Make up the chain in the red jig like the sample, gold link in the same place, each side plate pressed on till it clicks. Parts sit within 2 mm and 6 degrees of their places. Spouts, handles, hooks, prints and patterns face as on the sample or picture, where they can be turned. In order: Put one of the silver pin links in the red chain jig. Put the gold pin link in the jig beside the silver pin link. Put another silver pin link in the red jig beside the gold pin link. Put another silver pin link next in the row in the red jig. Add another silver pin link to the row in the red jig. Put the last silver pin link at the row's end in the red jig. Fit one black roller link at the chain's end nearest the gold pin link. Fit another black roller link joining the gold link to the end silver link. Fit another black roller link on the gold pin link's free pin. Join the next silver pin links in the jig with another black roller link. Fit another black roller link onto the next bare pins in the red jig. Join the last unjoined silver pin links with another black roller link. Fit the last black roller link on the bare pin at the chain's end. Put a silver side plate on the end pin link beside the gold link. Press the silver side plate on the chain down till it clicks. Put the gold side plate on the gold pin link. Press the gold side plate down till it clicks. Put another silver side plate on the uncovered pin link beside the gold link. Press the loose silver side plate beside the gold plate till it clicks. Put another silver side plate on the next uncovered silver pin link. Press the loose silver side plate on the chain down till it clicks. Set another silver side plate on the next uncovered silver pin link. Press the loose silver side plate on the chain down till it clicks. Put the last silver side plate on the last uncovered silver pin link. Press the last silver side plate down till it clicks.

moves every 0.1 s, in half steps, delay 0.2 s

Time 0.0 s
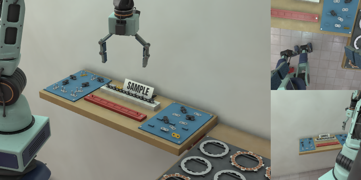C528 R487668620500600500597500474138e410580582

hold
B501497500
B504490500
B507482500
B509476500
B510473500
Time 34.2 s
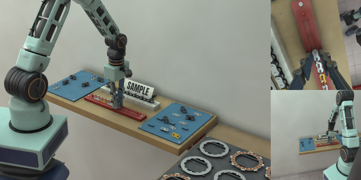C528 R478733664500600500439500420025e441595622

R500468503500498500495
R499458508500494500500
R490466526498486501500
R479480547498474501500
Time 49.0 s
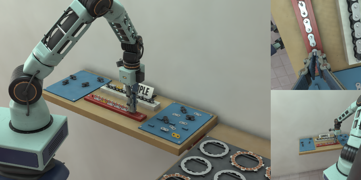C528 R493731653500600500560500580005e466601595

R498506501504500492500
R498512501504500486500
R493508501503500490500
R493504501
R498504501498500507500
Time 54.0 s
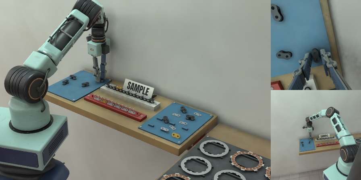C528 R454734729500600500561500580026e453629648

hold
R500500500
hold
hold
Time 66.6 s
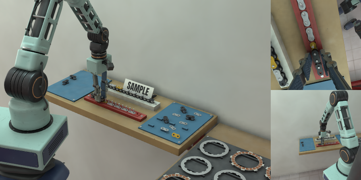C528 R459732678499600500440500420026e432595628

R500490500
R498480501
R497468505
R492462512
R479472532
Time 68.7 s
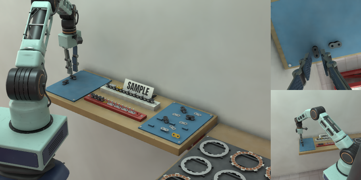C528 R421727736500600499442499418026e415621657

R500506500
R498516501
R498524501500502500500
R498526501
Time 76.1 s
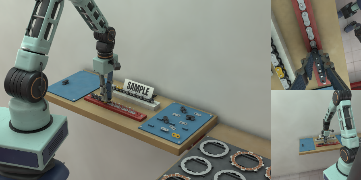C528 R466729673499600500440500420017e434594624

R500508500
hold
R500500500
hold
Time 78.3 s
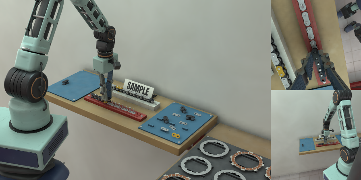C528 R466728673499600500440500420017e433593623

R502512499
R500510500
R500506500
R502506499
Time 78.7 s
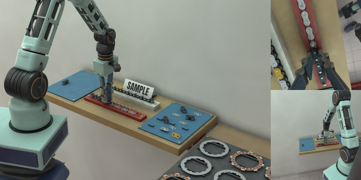C528 R466731673499600500440500420017e434595625

hold
R500500500
hold
hold
hold
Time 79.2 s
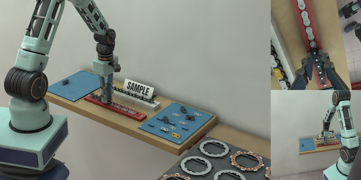C528 R466731673499600500440500420017e434595625

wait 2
R502480499
R502462499
R499470498
R500490500
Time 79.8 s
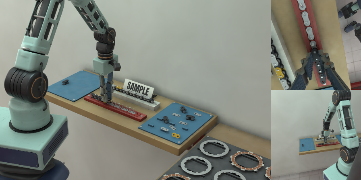C528 R466728673500600500440500420017e434594624

hold
R500500500
hold
R500504500
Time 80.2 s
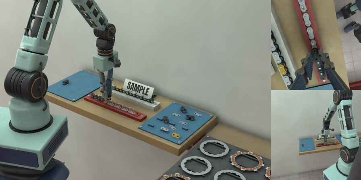C528 R466726673499600500440500420017e433592622

R500510500
R500512500
R502512499
R500512500
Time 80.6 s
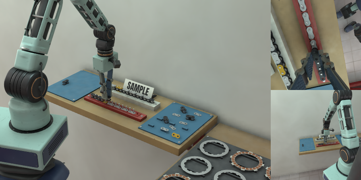C528 R466727673500600500440500420017e433593623

R500512500
R500512500
R502512499
R502510499
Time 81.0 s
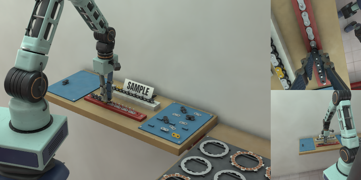C528 R466730673499600500440500420017e434594624

R500508500
R500506500
hold
hold
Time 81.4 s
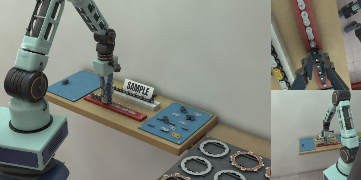C528 R466731673500600500440500420017e434595625

R500500500
hold
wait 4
R502480499
R502464499
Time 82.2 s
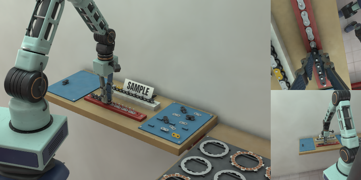C528 R466731673500600500440500420017e434595625

R499470498
R500490500
hold
hold
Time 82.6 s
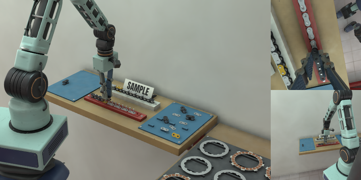C528 R466726672500600500440500420017e432592622

hold
hold
R498502501
R498504501
R498508501
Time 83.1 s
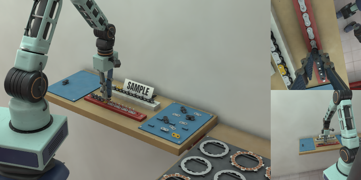C528 R466726673500600500440500420017e432592622

R500510500
R500510500
R500512500
R500512500
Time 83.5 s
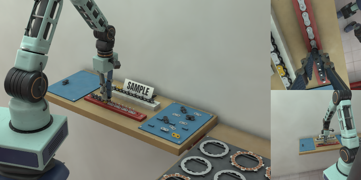C528 R466728673500600500440500420017e433593623

R500512500
R500510500
R500508500
R500506500
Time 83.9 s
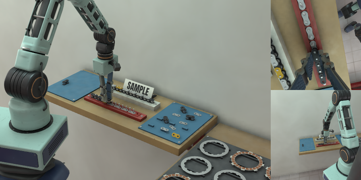C528 R466730673500600500440500420017e434594625

hold
hold
R500504500500500500510
R500504500500500500509
hold
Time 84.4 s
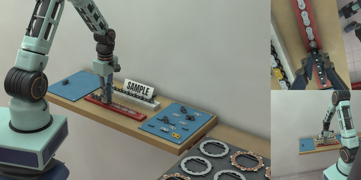C528 R466731673500600500440500420017e434595625

hold
hold
hold
R500490500
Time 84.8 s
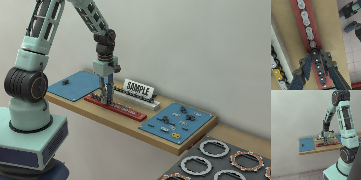C528 R466732673500600500440500420026e434595626

R500478500
R494468505500496500500
R486464514500488500500
R468474533500472500500
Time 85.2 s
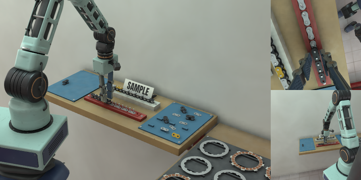C528 R466728673500600500440500420026e433594624

R447488552500456500500
R426500571498438501500
R417502582498426501500
R413500587500422500500
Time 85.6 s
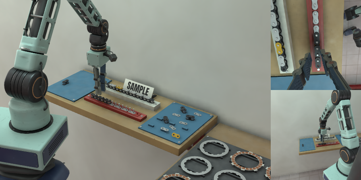C528 R457724681499600500462500407026e430593624

R412500588502420499500
R410502587501420502500
R412502588501420502500
R413500587501422502500e495538548
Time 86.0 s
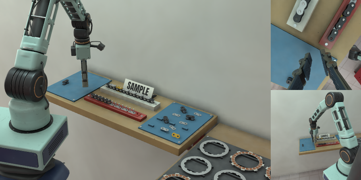C528 R438724700500600499521499402026e427597632

R417500582501428502500e495542548
R433506566503442500500e492540542
R450512547503458500500
R473514527501478502500
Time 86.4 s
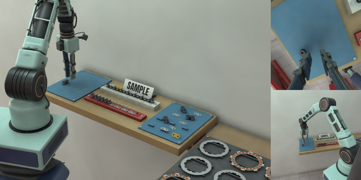C528 R419724717499600499569500428026e425606643

R489516512500492500500
R497512502
R500504500503500500500
R502500499
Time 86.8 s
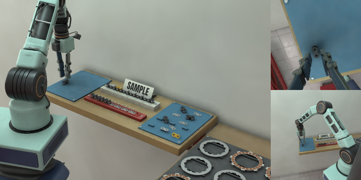C528 R414727722500600499580499440026e423612649

hold
hold
R500508500
R500516500
R500524500
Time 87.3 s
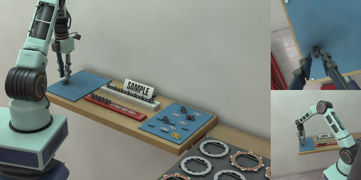C528 R414728722499600500580500439026e423611649

R502528499
R502524499
R500514500
R500506500
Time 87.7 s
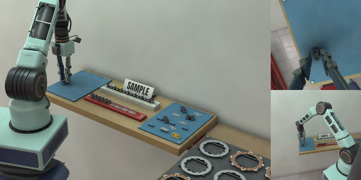C528 R414732722499600500580500439026e423613650

hold
hold
R500500500500500500487
hold
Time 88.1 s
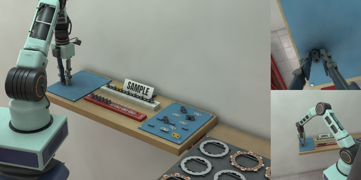C528 R414734722499600500579500439026e423614651

hold
hold
hold
hold
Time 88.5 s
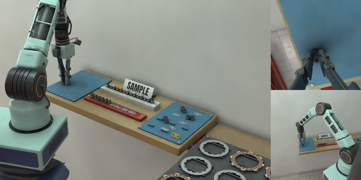C528 R414734722499600500579500439017e423614651

R500500500500500500494
hold
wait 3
R500490500
R503478498500502500500
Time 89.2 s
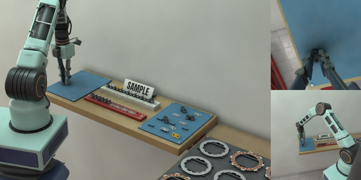C528 R414734722499600500579500439017e423614651

R518460484500510500500
R535450467500522500500
R557456447498536501500
R574472429498548501500
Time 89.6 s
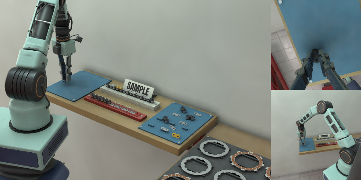C528 R417728720500600500576500435017e424611648

R588488418498562501500
R590494413499574498500
R592500414497580500500
R592500414497580500500
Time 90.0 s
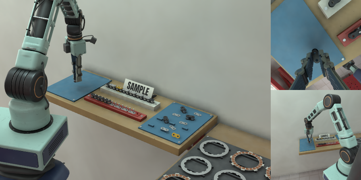C528 R433723705499600500545501411017e427601637

R591500412499580498500e516476459
R591498412499580498500
R590500413499572498500
R586500419497562500500
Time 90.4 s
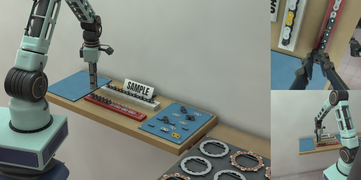C528 R453723686499600500485500401017e430594627

R573502432499548498500
R556506448499534498500
R534512468499520498500
R514514486
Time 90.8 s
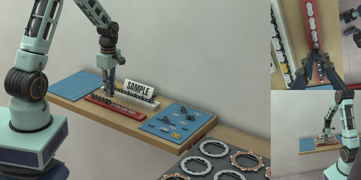C528 R470723670499600500445500416017e434592620

R502510496500502500500
hold
R500500500500500500500
hold
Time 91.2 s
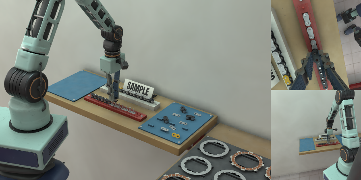C528 R474726667499600500440500420017e435592620

hold
R500504500
R503508500
R503508500
R500506500
